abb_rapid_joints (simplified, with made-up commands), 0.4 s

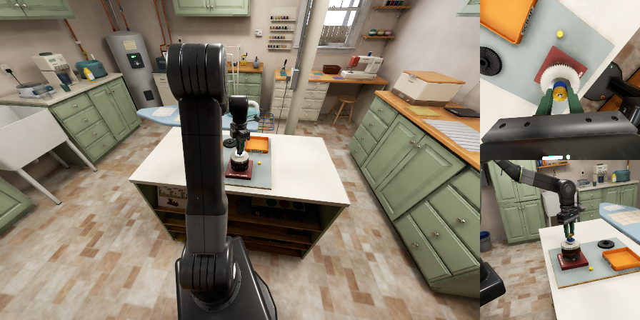R joints 22 34 79 0 67 -121, 512 -251 171, 0 0 -100, -99 -15 0, 28. Torso joints 481. Camera -90 -30 669, 70 -26 -67, -35 -94 0
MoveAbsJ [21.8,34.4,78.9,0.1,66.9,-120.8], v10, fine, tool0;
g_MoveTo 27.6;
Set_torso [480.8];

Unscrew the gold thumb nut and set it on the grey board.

MoveAbsJ [21.9,32.5,76.1,0.2,71.5,-120.8], v100, fine, tool0;
g_MoveTo 0.0;
